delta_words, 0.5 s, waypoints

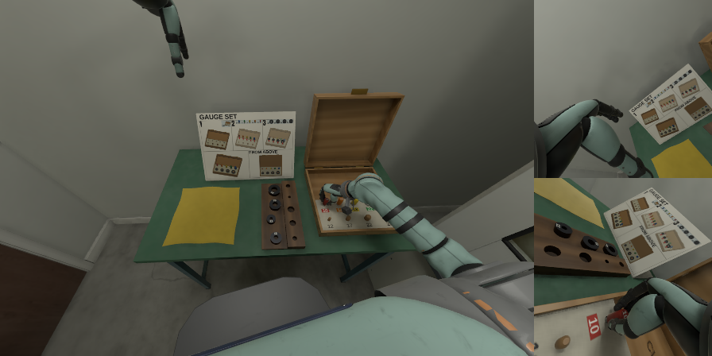R 234 596 388, 0 100 0, -60 0 80, 11, tips 13 26 105, 18 49 106, 3 50 106. L -161 114 383, 0 100 0, 24 0 -97, 81, tips 13 10 103, 18 -89 104, 3 -90 105. Base. Head -14 49. Camera 658, 0 76 65, 100 0 0

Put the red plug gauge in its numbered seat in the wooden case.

R left 4 up 44 away 2 tipaway 0 open 21t500488500i500514500m500514500 L away 1 tipaway 0 B499500500
